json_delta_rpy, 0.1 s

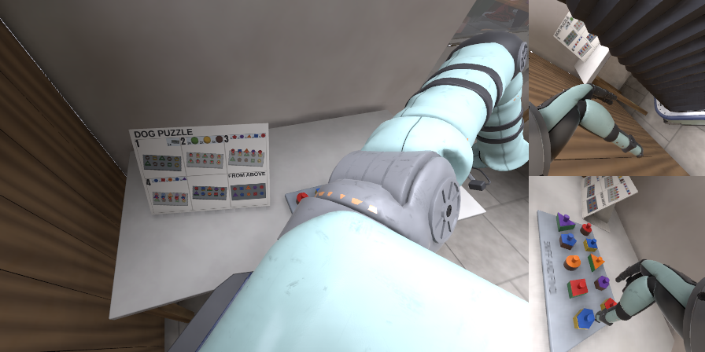R -107 -657 944, 0 -1 -100, 100 -5 0, 42, tips 13 2 105, 13 76 106, 5 36 62. L 67 330 815, 0 0 -100, -62 79 0, 81, tips 13 10 103, 18 -89 104, 3 -90 105. Base. Head -55 52. Camera 47 -62 1476, 33 -50 -80, -82 -57 2

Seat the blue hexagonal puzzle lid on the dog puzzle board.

{"right": {"position": {"x": 0.4, "y": 0.1, "z": 2.6}}, "left": {"position": {"x": 0.1, "y": 0.3, "z": -0.1}}}
